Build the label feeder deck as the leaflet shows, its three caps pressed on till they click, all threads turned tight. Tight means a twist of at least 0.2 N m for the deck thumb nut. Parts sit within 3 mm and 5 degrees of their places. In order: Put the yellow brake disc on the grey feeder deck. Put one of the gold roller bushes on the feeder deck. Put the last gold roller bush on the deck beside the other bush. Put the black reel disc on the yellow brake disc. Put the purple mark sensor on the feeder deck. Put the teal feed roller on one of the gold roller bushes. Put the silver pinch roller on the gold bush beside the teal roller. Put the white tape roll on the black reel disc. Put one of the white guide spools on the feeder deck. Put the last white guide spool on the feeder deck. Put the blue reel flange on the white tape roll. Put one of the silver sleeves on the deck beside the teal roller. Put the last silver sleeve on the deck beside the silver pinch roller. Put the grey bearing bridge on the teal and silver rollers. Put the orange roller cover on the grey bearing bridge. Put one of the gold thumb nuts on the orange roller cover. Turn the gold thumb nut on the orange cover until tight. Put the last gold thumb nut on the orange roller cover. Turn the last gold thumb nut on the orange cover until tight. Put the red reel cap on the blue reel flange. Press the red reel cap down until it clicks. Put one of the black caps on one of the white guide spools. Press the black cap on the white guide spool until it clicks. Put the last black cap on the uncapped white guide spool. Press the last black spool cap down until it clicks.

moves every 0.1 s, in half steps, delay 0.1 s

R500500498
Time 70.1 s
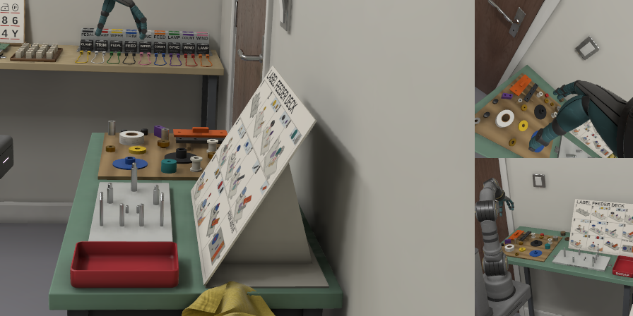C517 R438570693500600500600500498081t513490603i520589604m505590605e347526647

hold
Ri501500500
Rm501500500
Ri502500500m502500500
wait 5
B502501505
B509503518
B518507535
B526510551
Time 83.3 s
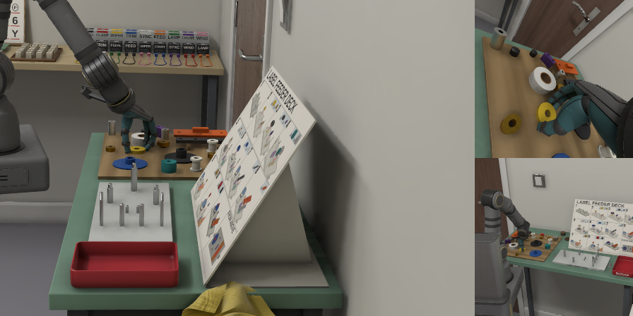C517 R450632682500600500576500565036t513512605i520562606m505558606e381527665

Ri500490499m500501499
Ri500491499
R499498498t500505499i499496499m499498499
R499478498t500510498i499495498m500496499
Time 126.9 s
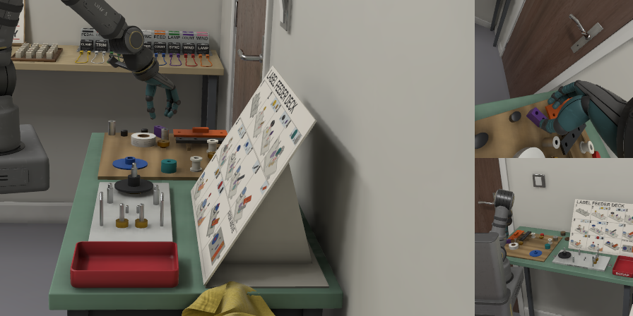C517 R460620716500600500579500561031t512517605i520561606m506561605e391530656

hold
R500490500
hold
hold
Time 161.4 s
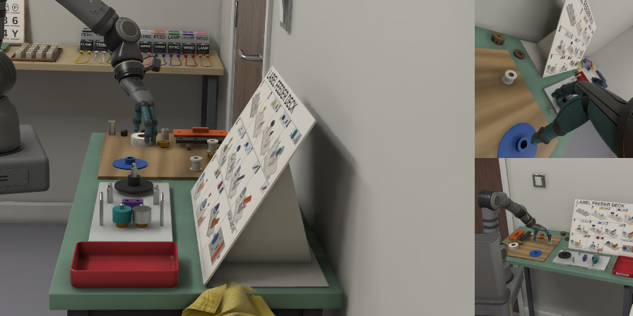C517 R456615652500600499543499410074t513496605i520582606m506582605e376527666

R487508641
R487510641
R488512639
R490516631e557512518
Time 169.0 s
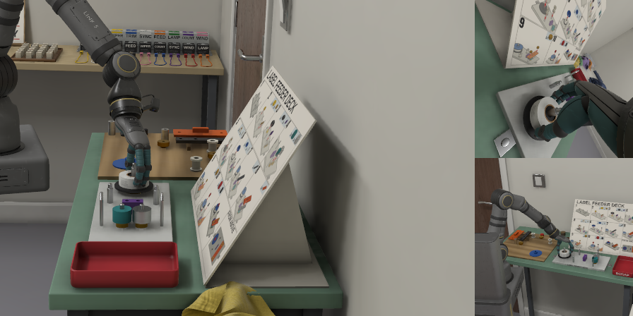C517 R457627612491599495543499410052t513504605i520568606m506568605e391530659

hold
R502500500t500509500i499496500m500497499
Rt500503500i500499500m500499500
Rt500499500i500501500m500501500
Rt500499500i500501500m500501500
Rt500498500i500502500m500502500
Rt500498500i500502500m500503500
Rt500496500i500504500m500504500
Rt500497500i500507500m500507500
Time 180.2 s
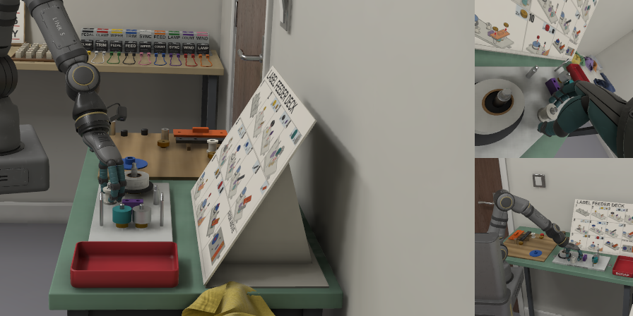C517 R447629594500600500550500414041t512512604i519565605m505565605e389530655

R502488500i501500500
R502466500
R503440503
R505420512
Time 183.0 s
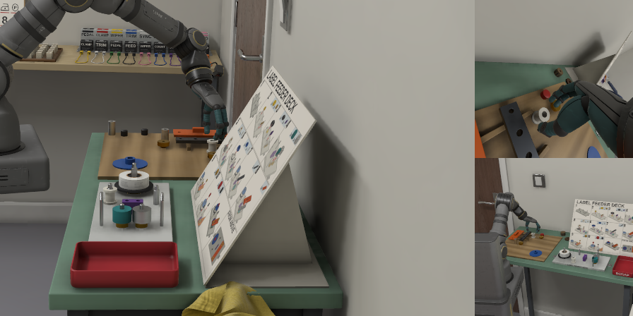C517 R493624688500600500550500414041t512512604i520566605m505566605e415544675

hold
hold
R500510498t501505500i500495500m500495500
R500520498
R500528498t500505500
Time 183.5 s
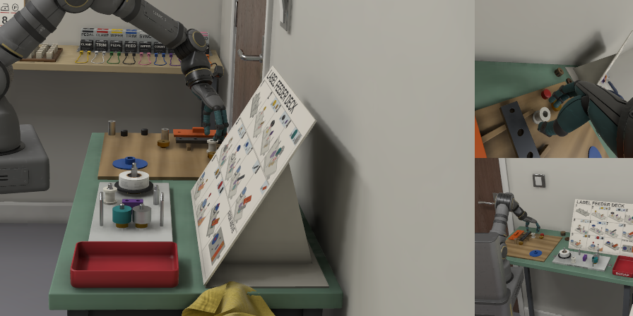C517 R493625688500600500550500414037t512514605i520564605m505564605e415544675

R500528500t500505500i500496500m500496500
R500522500t500504500i500496500m500496500
R500516500t500504500i500496500m500496500
Rt500504500i500496500m500496500
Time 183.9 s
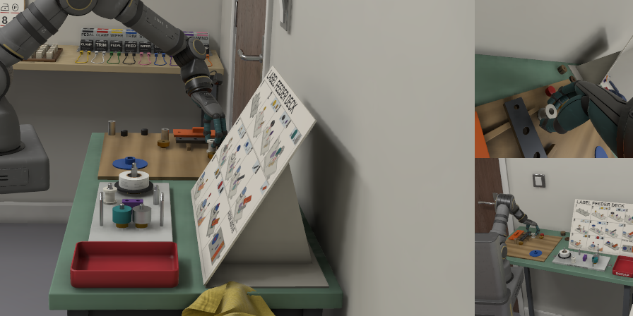C517 R493629688500600500550500414027t513519605i520558605m505558605e416546675

Rt500505500i500496500m500496500
R500500498t500505500i500496500m500496500
Rt500505500i500496500m500496500
Rt500505500i500496500m500496500
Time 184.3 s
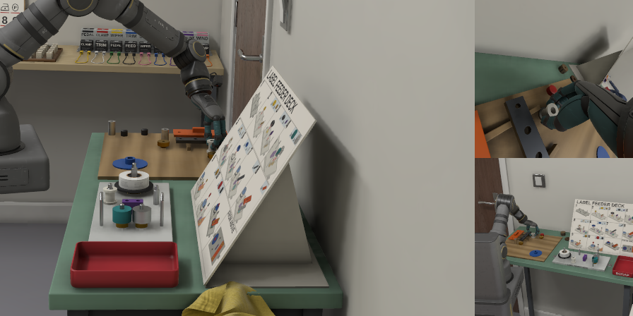C517 R493630688500600500550500414018t513524605i520554605m505554605e417546676

Rt500505500i500496500m501496500
Rt500502499i499500500m501500500
Rt500506498i499498499m500498499
Rt501510497i499496499m499496498
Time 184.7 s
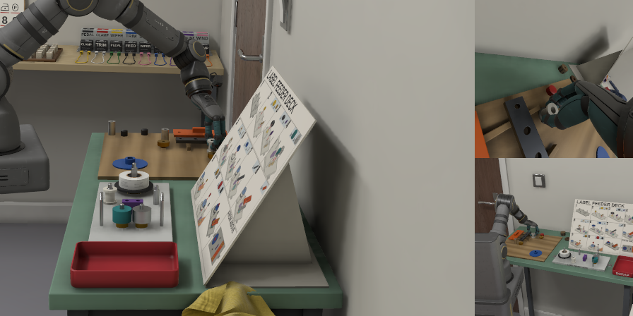C517 R493630688500600500550500414014t513526605i520553606m506552606e417546676

Rt501511497m499495498
Ri499494498m500494498
R500496500
R500476500
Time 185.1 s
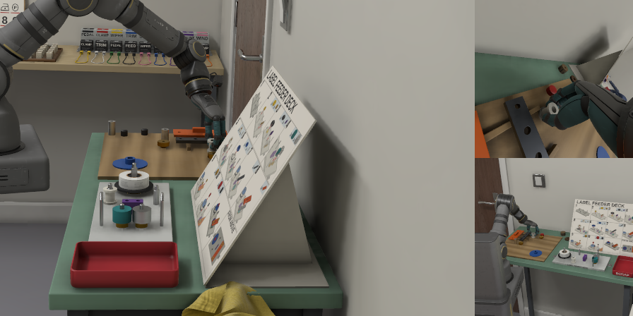C517 R493630688500600500550500414012t513528604i520552605m505552605e417546676

R499452494t501510497
R491438467
R483440434e458458461
R474456399
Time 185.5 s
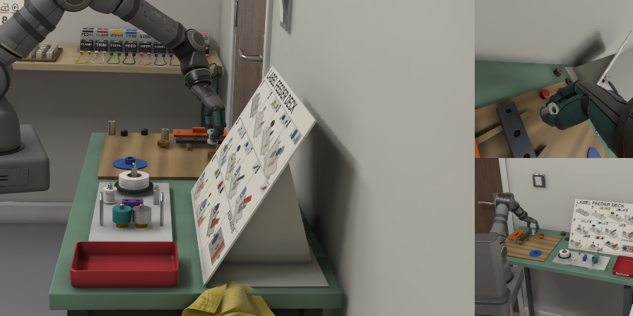C517 R492623686500600500550500414011t513528604i520552605m505551605e414544675

R469470378
R466482367
R463488362
R461490359
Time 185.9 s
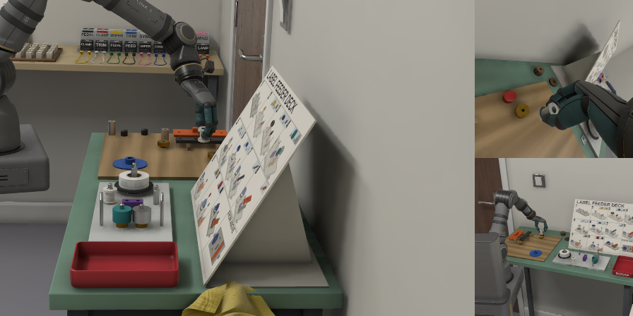C517 R487618666500600500550500414011t513528604i520552605m505551605e406536667

R461492359
R463492360
R463492360
R463492360
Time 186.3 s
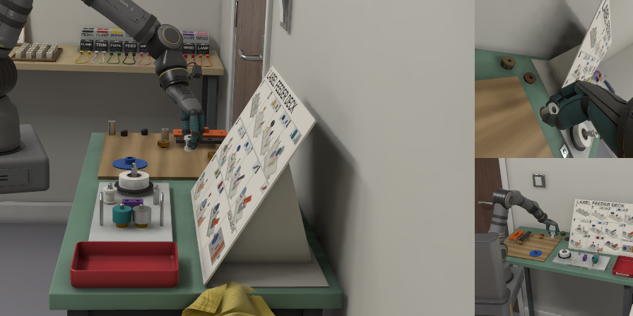C517 R482617645500600500550500414011t513528604i520552605m505551605e397532662

R463492360
R463492360
R463494362
R466496367
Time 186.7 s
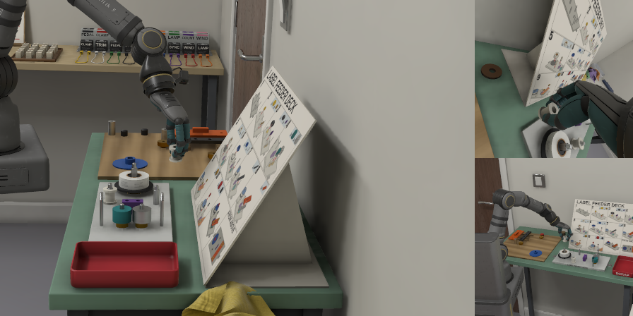C517 R475615618500600500550500414011t513528604i520552605m505551605e393530658

R467502379
R475514404
R481522432
R490522463
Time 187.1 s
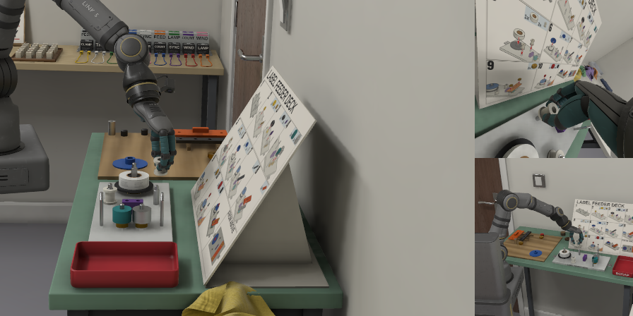C517 R469616599500600500550500414011t513528604i520552605m505551605e393531653

hold
hold
hold
hold
hold
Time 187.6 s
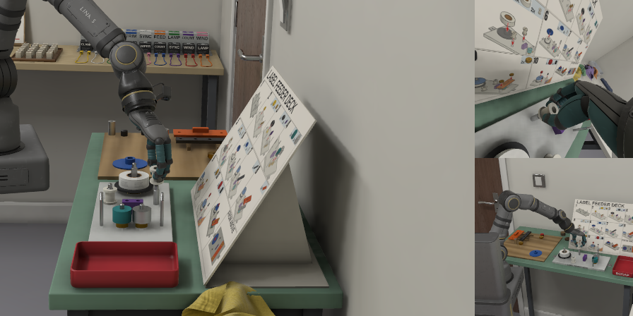C517 R468618596500600500550500414011t513528604i520552605m505551605e394532651

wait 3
R501500504487500503500
R503500507474500504500i499495499m499494497
R503500507474500504500
R503498505
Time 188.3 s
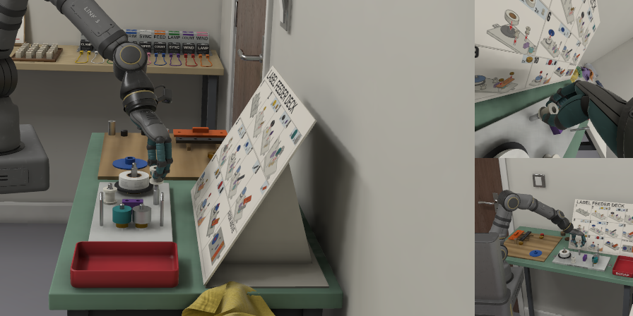C517 R468618596499600494550496414011t513528604i520552605m505551605e395532652

hold
hold
hold
R500500500503500497500
R500500498504498493500
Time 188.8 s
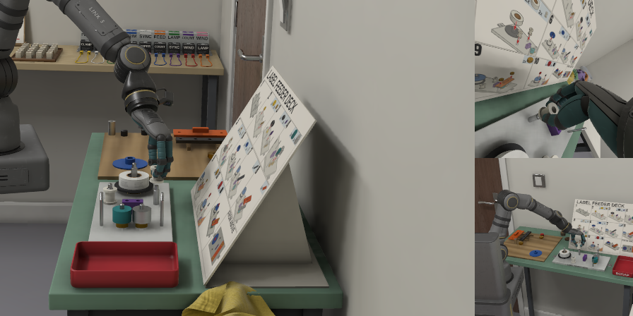C517 R469618596498599487550490414011t513528604i520552605m505551605e395532654

R500504498504498493500
R500508500
R500510500502500499500
R500512500e502504492
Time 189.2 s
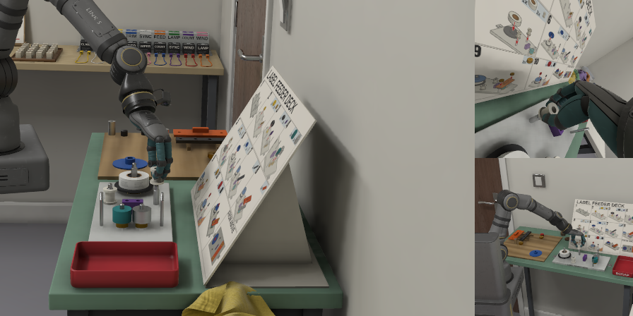C517 R469619596502599489551490414011t513528604i520552605m505551605e395532654

R500516500e504504491
R502522500
R500530500
R502538500
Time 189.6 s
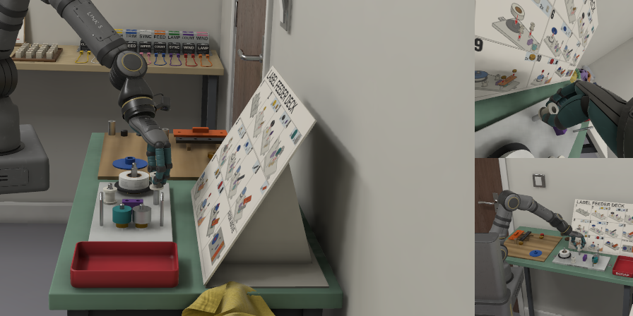C517 R469622596502599490550491414011t513528604i520552605m505551605e396532652

R500542500
R500540500
R501526502
hold
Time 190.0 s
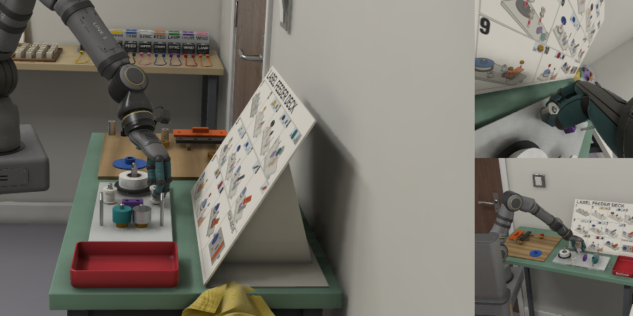C517 R469628596501599490551491414011t513528604i520552605m505551605e399534652

R502504500
hold
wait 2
R500500500t500505499i500497499m500498499
Rt500501500i500500501m500499500
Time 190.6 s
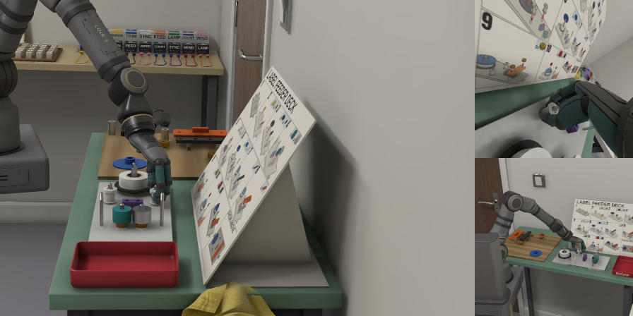C517 R469630596502599490550491414011t513528604i520552605m504551605e400535652

Rt500499500i500501500m500501500
Rt500498500i500502500m500502500
Rt500498500i500502500m500502500
Rt500497500i500503500m500503500
Rt500492500i500508500m500508500
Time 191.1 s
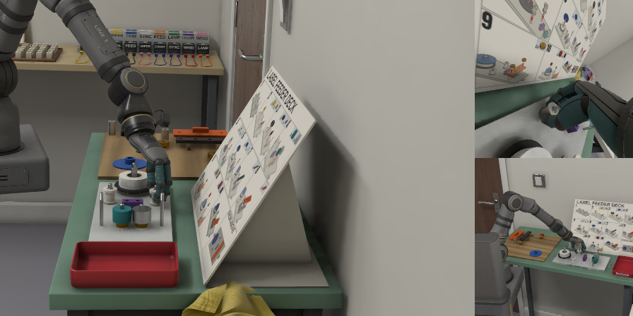C517 R469630596502599490550491414016t513526605i520554606m505553605e400535652

Rt500490500i500510499m500510500
Rm501508500
hold
hold
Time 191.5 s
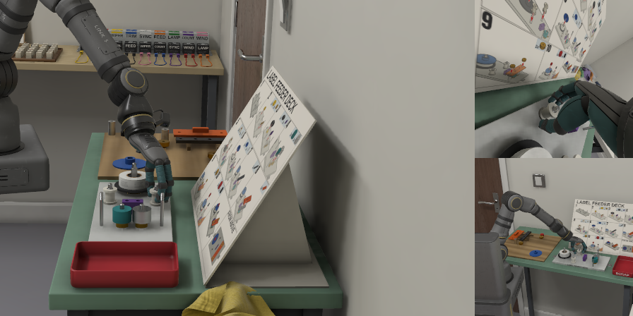C517 R469630596502599490550491414035t513516605i520564605m505563605e400535652

hold
R502486500502500500500t500499500
R502464499506500501500
R500436500508500502500
R499416504510502500500
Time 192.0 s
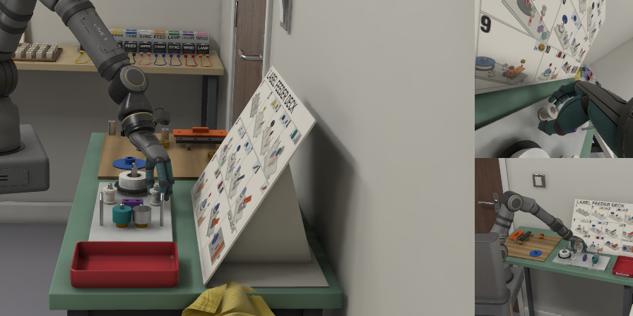C517 R469628596501600491550492414037t513515605i520564605m505564605e399534651

R492416525512504501500
R482432559512508501500
R472458594512514503500
R464484619506518501500
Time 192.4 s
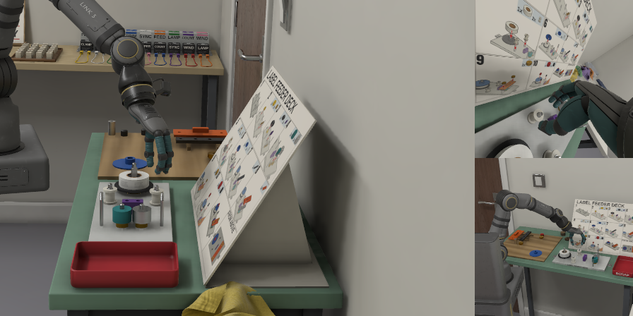C517 R468615600501600497549497413037t513515605i520565605m505564605e391530654

R461502631504522501500
R458512636500522500500
R457516638500524502500
R457518638500524502500
